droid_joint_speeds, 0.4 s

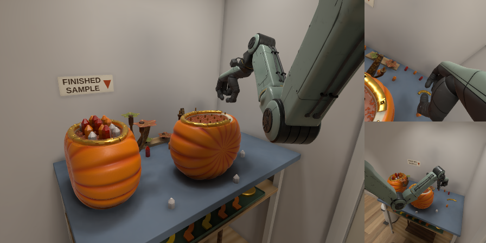R joints 51 23 103 19 -89 -22, 529 -416 224, 8 -1 -100, 92 -38 8, 9, tips 22 36 128, 23 76 131, 7 52 89, -14 48 80. Torso joints 716. Base. Camera 84 336 414, 64 -70 -31, -73 -68 2

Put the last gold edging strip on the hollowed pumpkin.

[0.11, 0.21, -0.44, 0.12, 0.13, -0.30, 0.92, 0.000, 0.000, 0.000, 0.000, 0.000, 0.000, 0.000, 0.000, 0.000, 0.000, 0.000, 0.000, 0.000, 0.000, 0.000, 0.000]
